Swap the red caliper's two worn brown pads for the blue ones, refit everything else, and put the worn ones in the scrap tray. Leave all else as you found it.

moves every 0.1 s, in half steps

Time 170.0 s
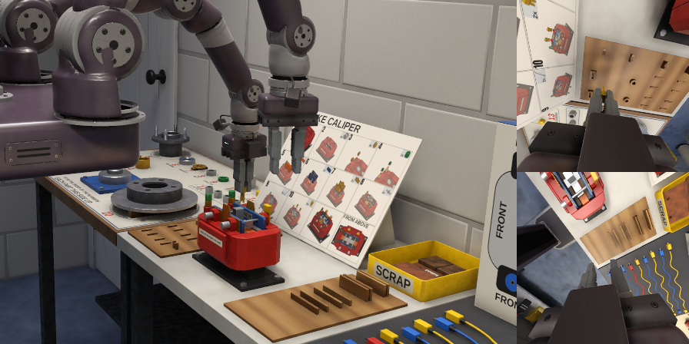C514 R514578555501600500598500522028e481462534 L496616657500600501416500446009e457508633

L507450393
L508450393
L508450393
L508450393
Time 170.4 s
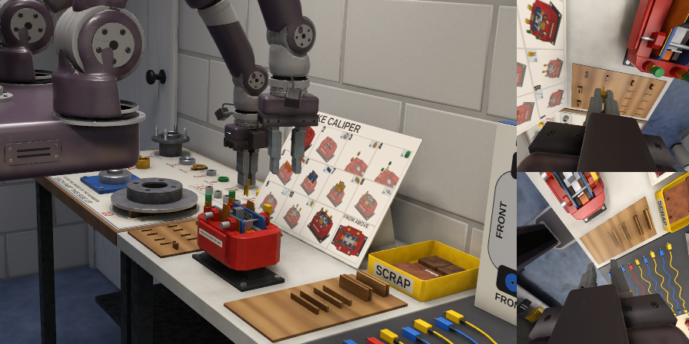C514 R514578555501600500598500522028e481463534 L498606635499600501416500446009e459494620

L507454393
L508458395
L508472406
L506488421
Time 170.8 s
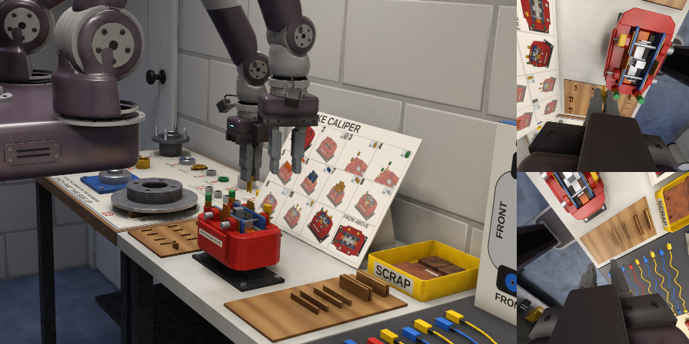C514 R514578555501600500598499522028e481463534 L499599614499600501416500446009e459485606

L503508445496500499500
L501518470
L500516489
L499506497500500500500
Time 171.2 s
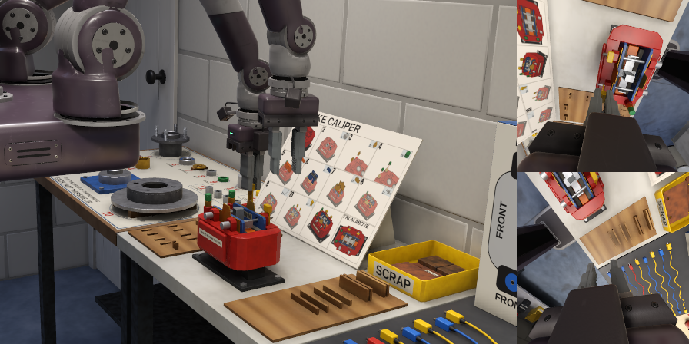C514 R514578555501600500598499522028e481463534 L500602608499600500416499446009e460487602

L498500499
hold
hold
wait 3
L497506501
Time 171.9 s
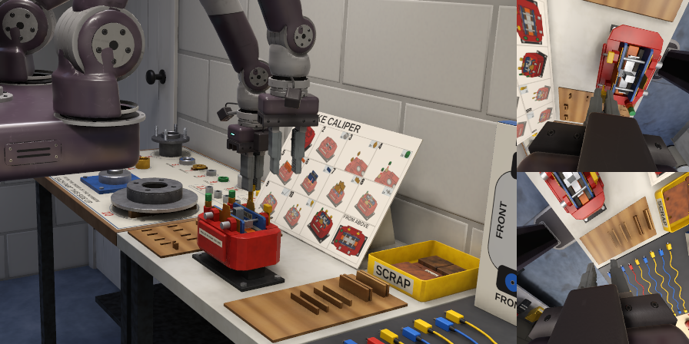C514 R514578555501600500598499522028e481463534 L500602608499600500416499446009e461487602

L496514500
L496518500
L497516501
L497516501
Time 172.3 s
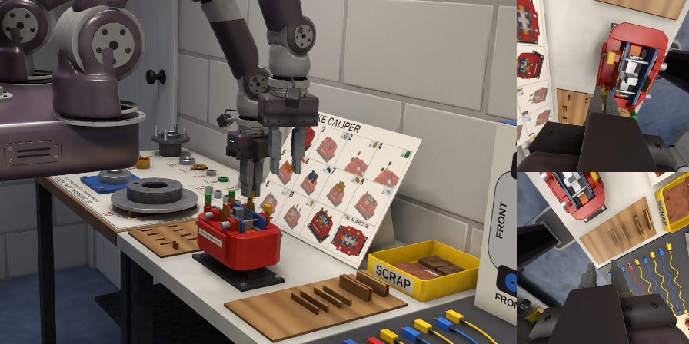C514 R514578555501600500598499522028e481463534 L500606609499600500416499446009e462490602

L498516499
L498516499
L498516499
L498514499
